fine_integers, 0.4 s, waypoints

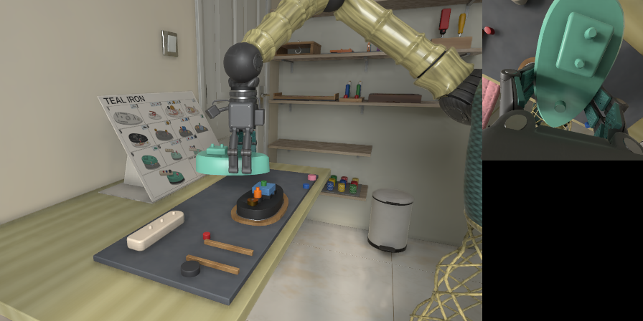R 745 -118 115, 0 0 -100, -27 -96 0, 88. Camera 830 582 306, -11 -96 -25, -99 12 0
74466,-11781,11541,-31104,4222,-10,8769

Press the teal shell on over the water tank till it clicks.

72268,-11524,12343,-31231,-3154,120,7828
